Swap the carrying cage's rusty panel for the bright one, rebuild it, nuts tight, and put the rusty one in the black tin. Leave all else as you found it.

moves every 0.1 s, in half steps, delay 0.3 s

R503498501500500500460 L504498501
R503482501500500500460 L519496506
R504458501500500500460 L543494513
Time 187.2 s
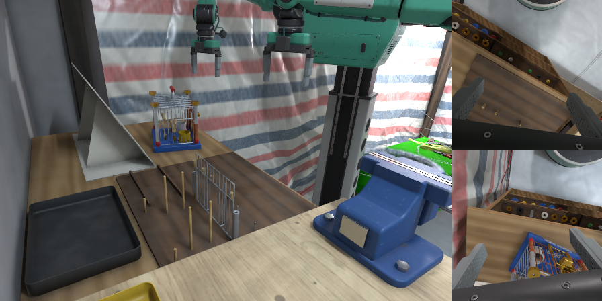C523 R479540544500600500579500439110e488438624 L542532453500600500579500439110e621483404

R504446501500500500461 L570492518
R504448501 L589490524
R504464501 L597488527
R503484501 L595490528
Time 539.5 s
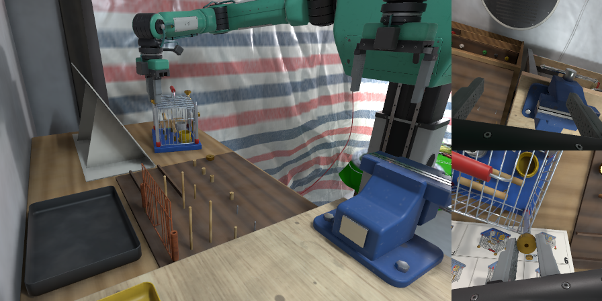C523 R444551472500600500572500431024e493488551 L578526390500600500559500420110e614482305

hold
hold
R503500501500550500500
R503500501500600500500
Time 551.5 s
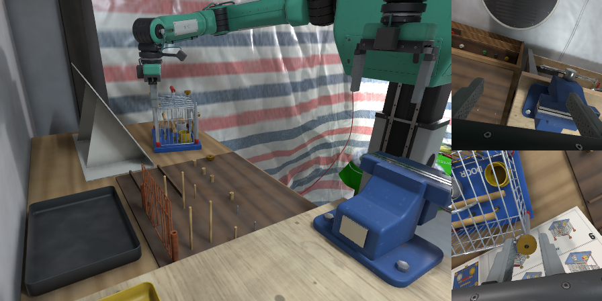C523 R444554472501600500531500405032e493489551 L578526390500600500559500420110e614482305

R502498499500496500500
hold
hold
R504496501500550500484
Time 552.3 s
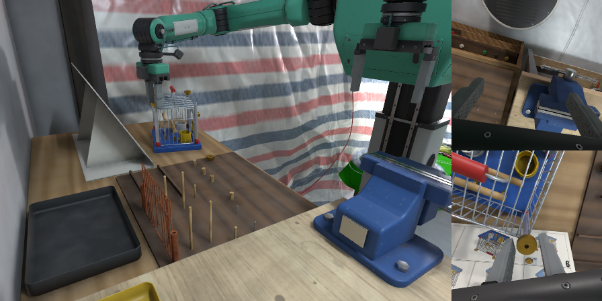C523 R444554472500600500565500424032e493489551 L578526390500600500559500420110e614482305

R502498499500618500500
R502498499500618500490
R502498499502620499500
R502498499502616499500
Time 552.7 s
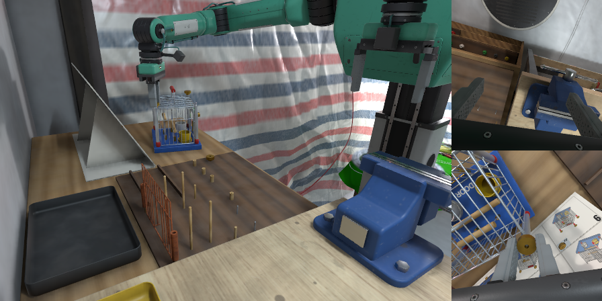C523 R444554472501600500480500402024e493489551 L578526390500600500559500420110e614482305

R502498499502618499500
R502498499500618500500e496496495
R502498499500620500500
R502498499500618500500
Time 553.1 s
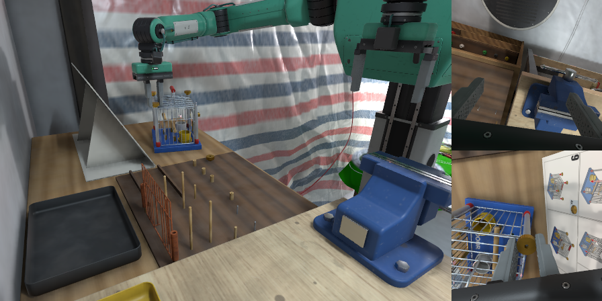C523 R444554472501600500411500454023e494490551 L578526390500600500559500420110e614482305

R502498499502620499500
R502498499502620499500
R502498499500618500500
R502498499500618500500
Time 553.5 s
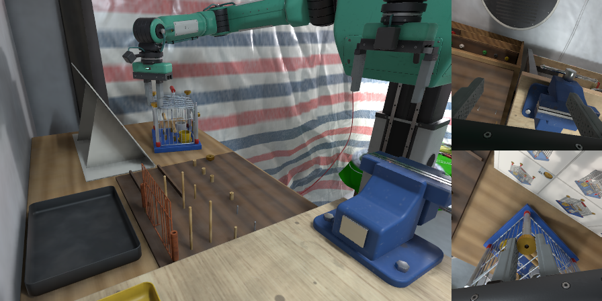C523 R444554472500600500408500540023e494490551 L578526390500600500559500420110e614482305

R502498499500618500500
R502498499500618500500
R502498499502618499500
R502498499502616499500e495498493
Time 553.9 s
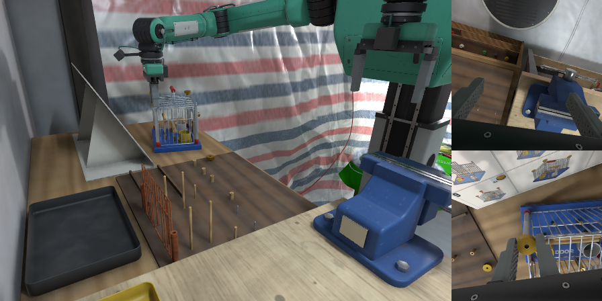C523 R444554472501600500475500597023e494491551 L578526390500600500559500420110e614482305

R502498499502618499500
R502498499502618499500
R502498499502620499500
R504498499502618499500
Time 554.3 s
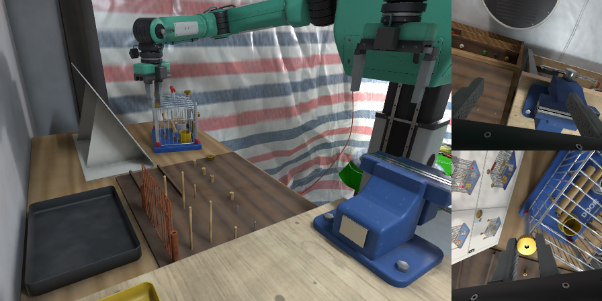C523 R444554472500600500560500580023e494492551 L578526390500600500559500420110e614482305

R504498499500608500500
R504498499500570500500
R502498499500524500500
hold
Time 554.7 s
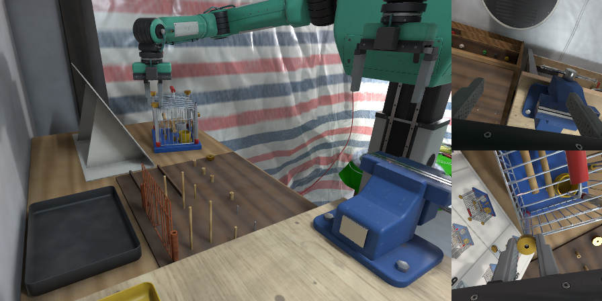C523 R444554472500600500600500503023e494493551 L578526390500600500559500420110e614482305

hold
R502498499500450500510
R504498499500400500509
R504498499500382500500
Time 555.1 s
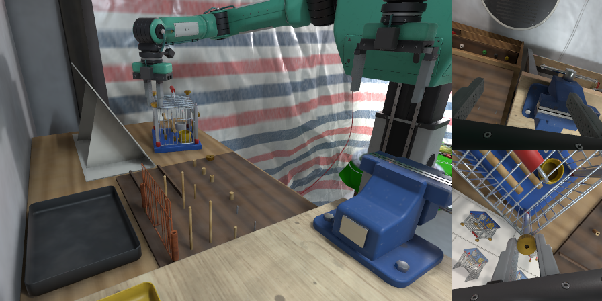C523 R444554472500600500596500473023e494493551 L578526390500600500559500420110e614482305

R504496501500380500500e497492499
R503496501500382500500
R503498501498380501500
R504498499498380501500
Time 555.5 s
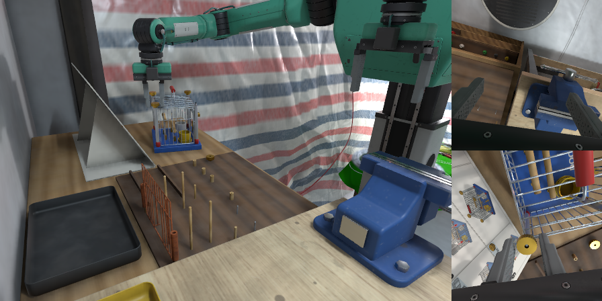C523 R444554472500600500595500531032e494493551 L578526390500600500559500420110e614482305

R504498501500384500500
R502498499500382500500
R502498499500382500500
R504496499499380503500e497494497
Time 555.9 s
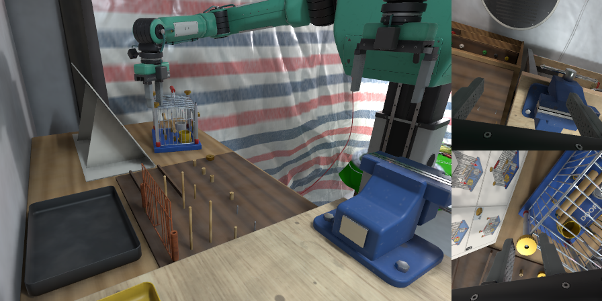C523 R444554472500600500535500594032e494492551 L578526390500600500559500420110e614482305

R504496501498382501500
R503496501500382500500
R502498499500380500500
R502498499498382501500
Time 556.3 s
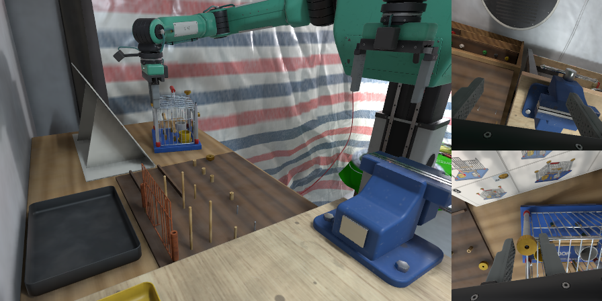C523 R444554472500600500449500586032e494491551 L578526390500600500559500420110e614482305

R504498499498382501500
R504496501500382500500
R503496501500382500500e497492497
R502498499498382501500
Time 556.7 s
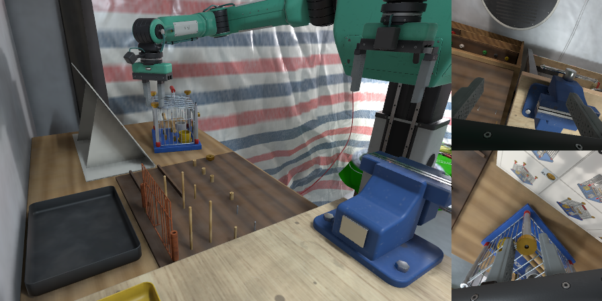C523 R444554472501600500401501513032e494491551 L578526390500600500559500420110e614482305

R502498499498384501500
R504498501500382500500
R503498501501382502500
R502498499501380502500
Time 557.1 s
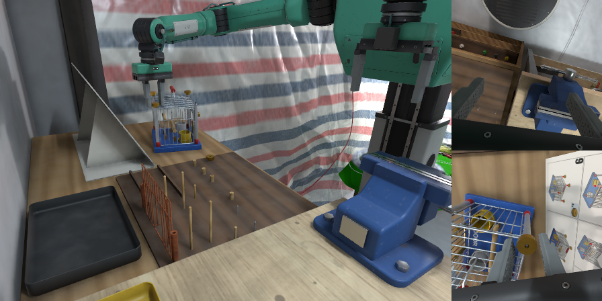C523 R444554472500600500428500431032e493490551 L578526390500600500559500420110e614482305

R504496499500382500500
R504496499500380500500
R503498501500390500500e497492497
R503498501500432500500
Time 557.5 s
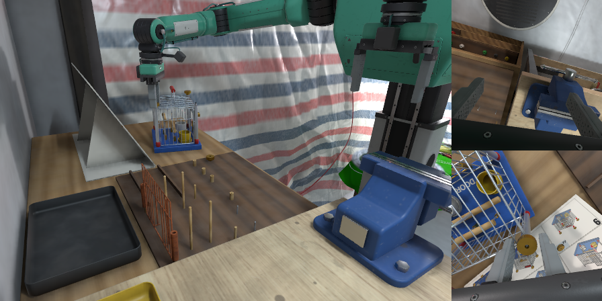C523 R444554472500600500508500400032e494490551 L578526390500600500559500420110e614482305

R502496499500476500500
hold
hold
R504498501500550500483
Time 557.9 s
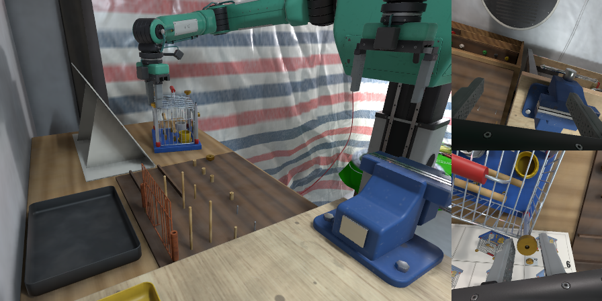C523 R444554472500600500574500432032e493488551 L578526390500600500559500420110e614482305

R504498501500600500500
R504498501500618500500
R504498501500618500500
R504498501502618499500
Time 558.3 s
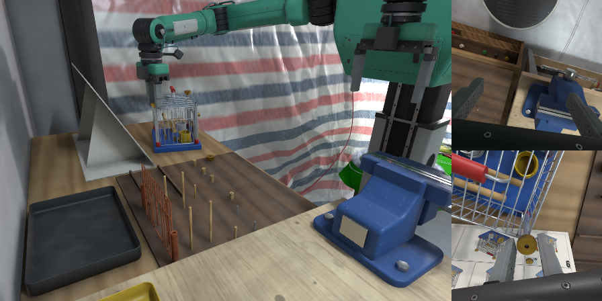C523 R444554472501600500564500423024e493489551 L578526390500600500559500420110e614482305

R504498501502618499500
R504498499502620499500
R504498499502618499500
R504498499500618500500e496496495
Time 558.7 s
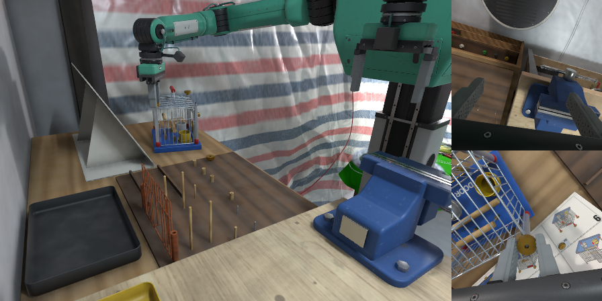C523 R444554472500600500481500402024e494490551 L578526390500600500559500420110e614482305

R504498499500618500500
R504498501500618500500
R504498501500616500500
R504498499500618500500
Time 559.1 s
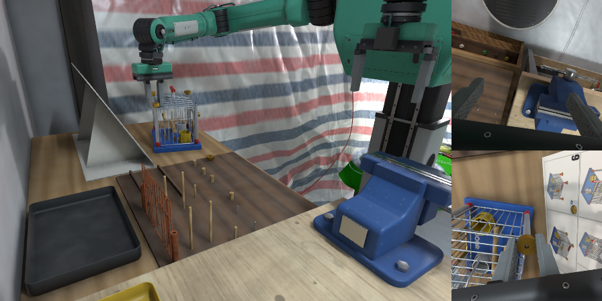C523 R444554472500600500411500454024e494490551 L578526390500600500559500420110e614482305

R504498499499620498500
R504498499499618498500
R502498499500620500500
R502498499500618500500
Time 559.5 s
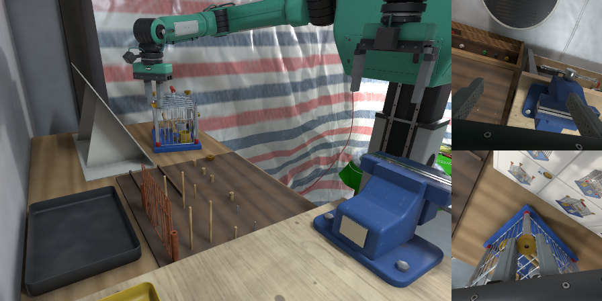C523 R444554472500600500409500541024e494490551 L578526390500600500559500420110e614482305

R502498499500618500500e495500493
R502498499500618500500
R502498499499618498500
R502498499499618498500
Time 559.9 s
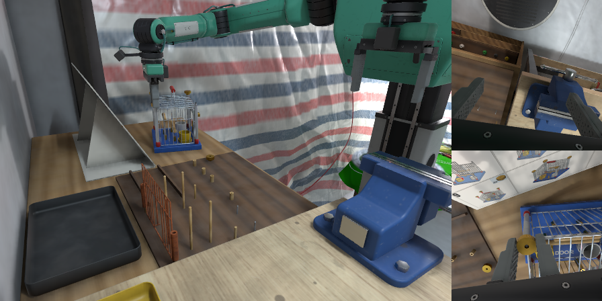C523 R444554472500600500475500597024e494492551 L578526390500600500559500420110e614482305

R502498499502618499500
R503498501502620499500
R503498501502620499500
R503498501502620499500e495498493
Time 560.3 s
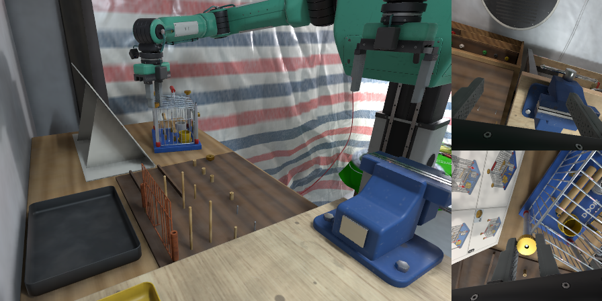C523 R444555472500600499559500581024e494492551 L578526390500600500559500420110e614482305

R504498499500612500500
R504498499500568500500
hold
hold
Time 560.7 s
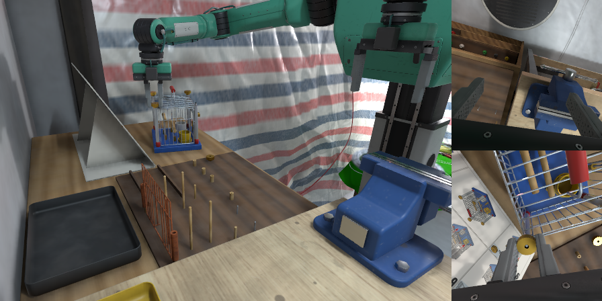C523 R444555472500600500600500503024e494492551 L578526390500600500559500420110e614482305

R502498499500500500500
R503498501500492500510
R503498501500452500508
R503498501500408500500
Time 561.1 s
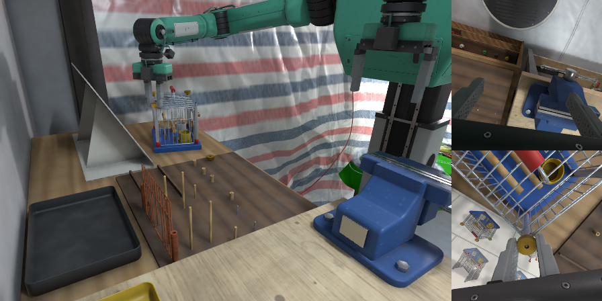C523 R444555472500600500596500473024e494492551 L578526390500600500559500420110e614482305

R504496499500388500500
R504496499500386500500
R504496499500386500500
R502498499500386500500
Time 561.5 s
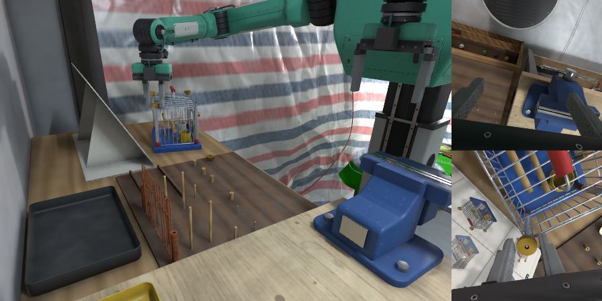C523 R444555472500600500600500508032e494492551 L578526390500600500559500420110e614482305

R502498499498384501500
R502498499498384501500
R504496501500384500500e497492497
R504496501500384500500
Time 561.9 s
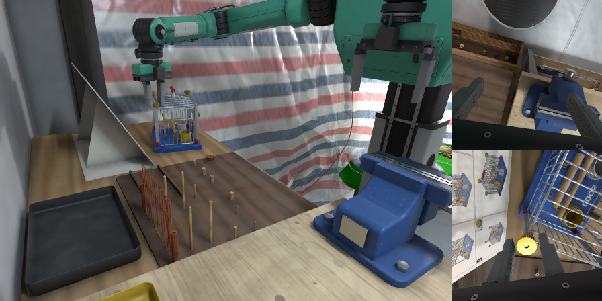C523 R444555472501600500558499581032e494492551 L578526390500600500559500420110e614482305

R502496499498384501500
R502498499498386501500
R502498499499386503500
R504498501501384502500
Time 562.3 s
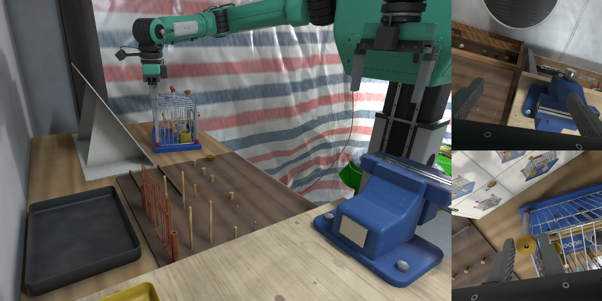C523 R444554472501600500474500596032e494491551 L578526390500600500559500420110e614482305

R504498501500384500500
R504496499500384500500
R502496499500386500500
R502498499500394500500e497494497
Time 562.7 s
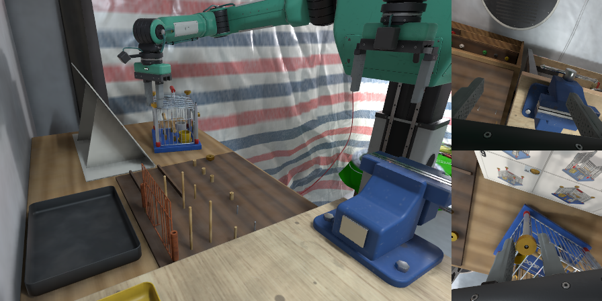C523 R444555472500600500410500543032e494491551 L578526390500600500559500420110e614482305

R504498499498434501500
hold
R503496501500496500500
hold
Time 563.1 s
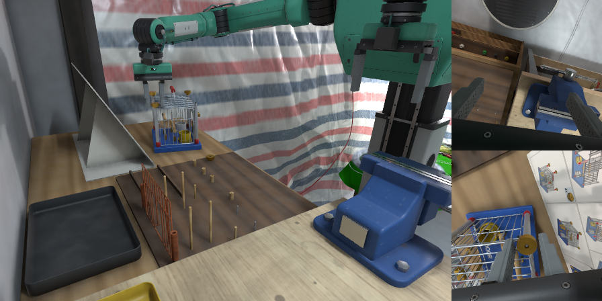C523 R444555472500600500408500460032e494490551 L578526390500600500559500420110e614482305

hold
R502498499500550500484
R504498499500598500500
R504498499502614499500
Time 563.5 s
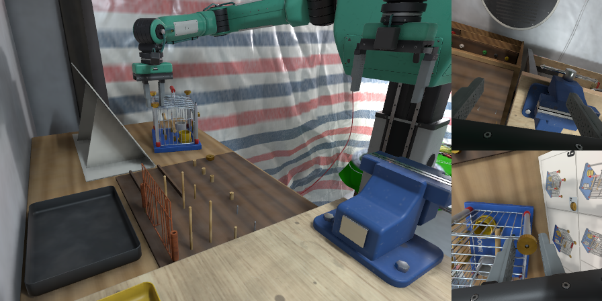C523 R444554472500600500413500450032e494490551 L578526390500600500559500420110e614482305

R504498499502616499500
R504498499500616500500
R504498499500616500490
R504498499500614500500e496498495
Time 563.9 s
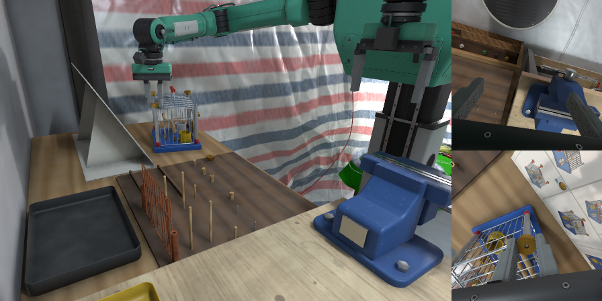C523 R444554472500600500400500506023e494491551 L578526390500600500559500420110e614482305

R502498499500614500500
R502498499500616500500
R502498499500610500500
R502498499500586500500
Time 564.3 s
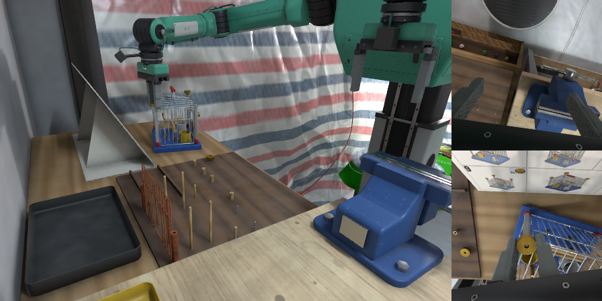C523 R444554472500600500440500580023e494491551 L578526390500600500559500420110e614482305

R502498499500482500500
hold
hold
hold
